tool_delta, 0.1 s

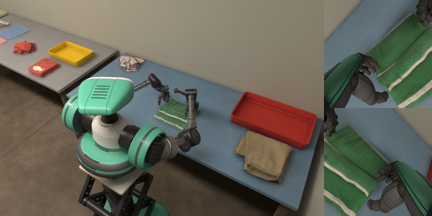R 140 1211 1242, -18 96 -22, 41 28 87, 59, tips 15 10 125, 21 83 126, 4 84 126, -13 84 121, -28 86 109. L -28 1213 1352, -14 96 -24, -66 -27 -70, 59, tips 15 -10 124, 21 -84 125, 4 -84 125, -13 -84 122, -28 -86 109. Base. Camera 1296, -2 68 73, 100 3 0

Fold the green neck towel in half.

R500498501498501500501t500499500i500500500m500500500r500500500l500500500 L500502500502500500499t500501500i500500500m500499500r500500500l500500500 B500500500
